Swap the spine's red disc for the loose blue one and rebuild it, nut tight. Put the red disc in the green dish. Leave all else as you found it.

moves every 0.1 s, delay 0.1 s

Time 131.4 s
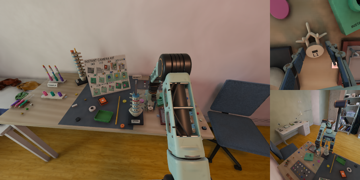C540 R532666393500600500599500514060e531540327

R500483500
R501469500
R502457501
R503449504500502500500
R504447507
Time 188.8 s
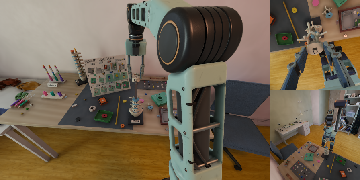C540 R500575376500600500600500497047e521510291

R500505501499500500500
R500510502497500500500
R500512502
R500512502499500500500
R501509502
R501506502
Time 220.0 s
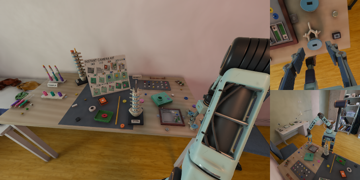C540 R605654349500600500600500492062e563523302

R500516501
R500513500
R500508500
hold
R500501500
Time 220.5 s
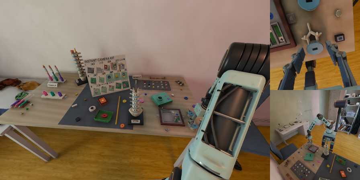C540 R605660349500600500600500492062e565526305

R500500500500500500479
hold
hold
hold
hold
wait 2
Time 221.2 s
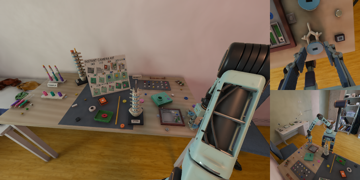C540 R605660349500600500600500492048e565526305

hold
R500499500
R500493500500500500493
R500487500500500500504
R496482501
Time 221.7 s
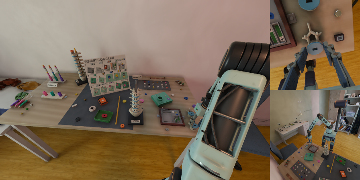C540 R605658349500600500600500492047e565526304

R490479503
R479474505500499500500
R470468508
R464465510
R462465512
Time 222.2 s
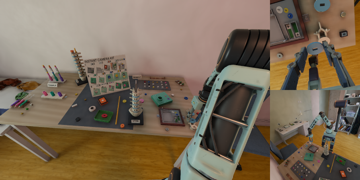C540 R595644352500600501600500493047e557518299

R463465512499499500500
R464464513
R464464514
R464464515
R464465516500499501500
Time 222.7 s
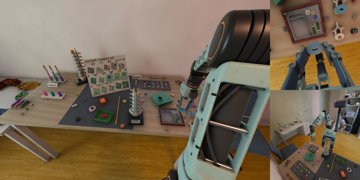C540 R575625359501600500600499494047e544511291

R464464517
R465465517
R465465518
R465465518
R465465517
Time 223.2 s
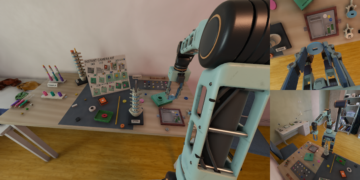C540 R555605369500600500600500495047e537508288

R465465516500499500500
R463465514
R461466511
R460467507
R459468504
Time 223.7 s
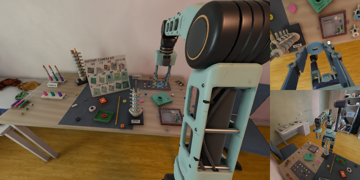C540 R535586376500600500600500496047e532508289

R459469502
R457469501
R457470499
R460472498
R464474497
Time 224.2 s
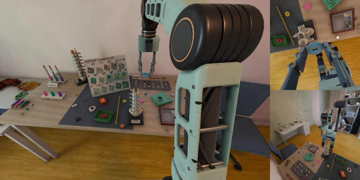C540 R513569376500600500600500496047e526509290

R470481497
R478488498
R488497499
R496504500
hold
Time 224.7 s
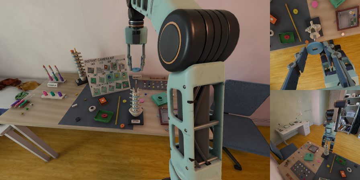C540 R501562375500600500600500496047e522511293

hold
R500500500
hold
R500502500
R500508500500499500500
R500515500
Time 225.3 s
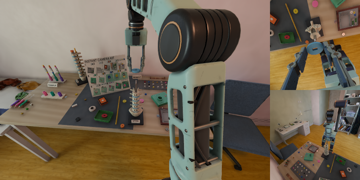C540 R500564376500600500600500496047e522511293

R500523500
R500527500
R501524500
R501519500
R500513500
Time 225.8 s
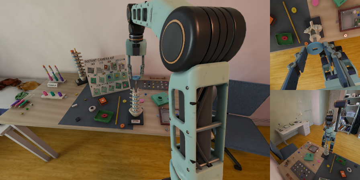C540 R501576376500600500600500497047e522510291

R499508500
hold
R500501500
hold
hold
R500503501498500500500
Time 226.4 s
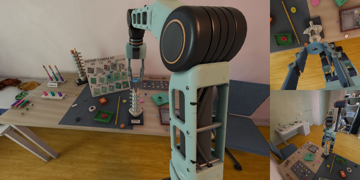C540 R500579376500600500600500497047e522510291

R500507502496500500500
R500511502495500500500
R500513502496500500500
R500511502
R501508501
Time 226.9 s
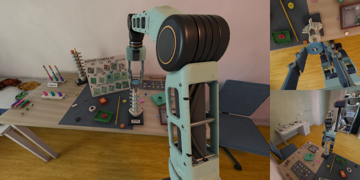C540 R500583376500600493600500497047e522512296

R501504501500500500500
hold
hold
R500507500504500500500
R500515499507500500500
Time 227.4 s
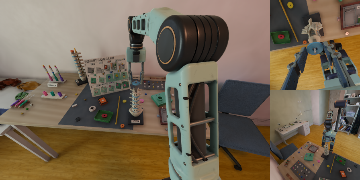C540 R501585376500600493600500497047e522513297

R500523499
R500528499502500500500
R500527500
R500520500501500500500
R500513500
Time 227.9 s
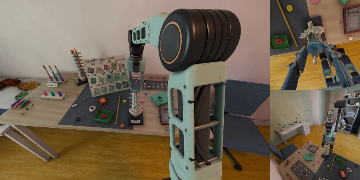C540 R501598376500600500600500497047e522511293

R500508500
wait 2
R500500500
hold
R500501500
R500503500
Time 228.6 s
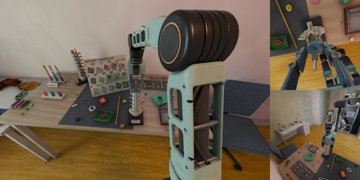C540 R501601376500600500600500497047e522511293

R500505500
R500500500
hold
hold
hold
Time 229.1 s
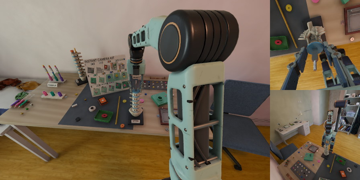C540 R501601376500600500600500497047e522511293

hold
hold
R500500500500500500514
hold
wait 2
R500499500
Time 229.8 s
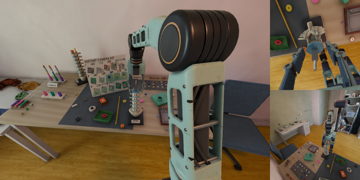C540 R501601376500600500600500497061e522511293

R500493500
R500487501
R500481507
R500478515500500500496
R506477524
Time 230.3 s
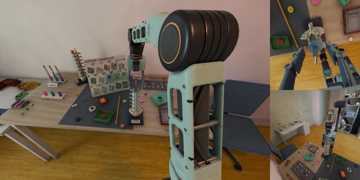C540 R501594378500600500600500497061e522511293

R514478529
R526484523
R536491515500501500500
R544501503
R548509494
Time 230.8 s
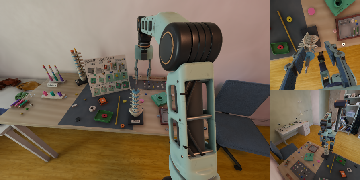C540 R511586388500600500600500496057e525516302

R550515488
R549518484500501500500
R546521482
R545523481
R543524480
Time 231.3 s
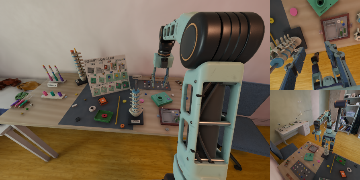C540 R539595381499600500600501495057e533511295

R542525480500501499500
R542527479
R542528479
R541529479500501500500
R540530479
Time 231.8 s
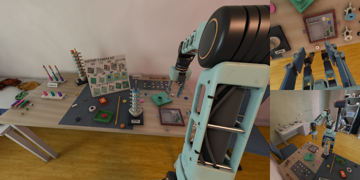C540 R562610369500600500600500494057e539509290

R539531480
R538531480
R537532481
R537533481500501500500
R537536482
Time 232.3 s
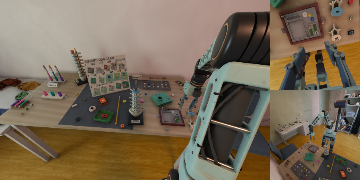C540 R583627358500600500600500493057e547511292

R537537484
R534537485
R531535487
R526532491
R519526495500501499500
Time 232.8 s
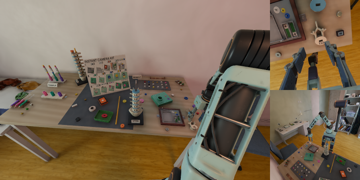C540 R601647350499600500600501492057e559518298

R509518498
R502512499
R500506500
hold
hold
